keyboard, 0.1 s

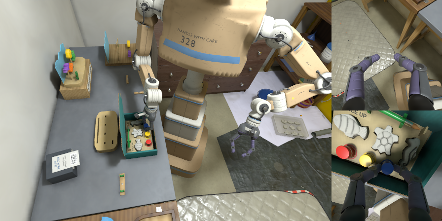R -48 888 553, -15 98 -9, -49 0 87, 22, tips 0 -18 146, 0 20 147. L 398 796 368, -27 76 -59, -91 0 41, 33, tips 0 25 146, 0 -25 147. Base. Camera 926, 5 80 60, 100 -7 0

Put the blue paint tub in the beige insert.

R> z7 thumb 0 -3 0 index 0 3 0 L> x1
